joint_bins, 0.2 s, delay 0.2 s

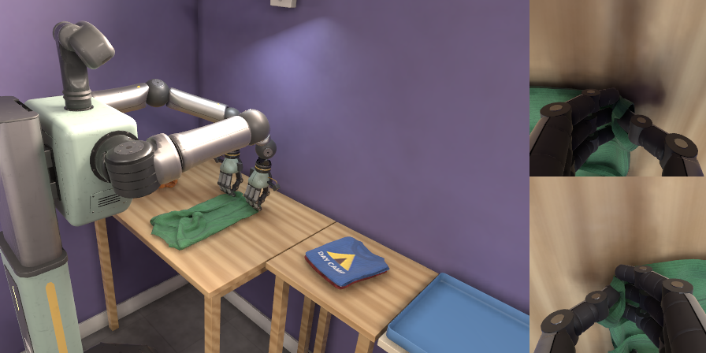R joints 99 6 -123 61 -63 27 -32, 642 -69 27, -4 8 -100, -100 -2 3, 1, tips 0 -7 143, 23 7 145, 0 12 146, -23 6 144. L joints 96 9 -115 62 -70 21 -34, 632 74 26, -5 -7 -100, 100 3 -5, 1, tips 0 8 142, 23 -8 144, 0 -11 145, -23 -8 145. Torso joints 674. Base. Camera -309 -1030 788, 65 63 -43, 72 -69 6

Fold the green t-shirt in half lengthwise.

134 134 133 140 125 125 134 0 128 128 128 128 128 128 128 127 128 128 128 128 133 133 132 140 125 126 132 1 128 128 128 128 129 128 128 128 128 128 129 128 128 128 128 128
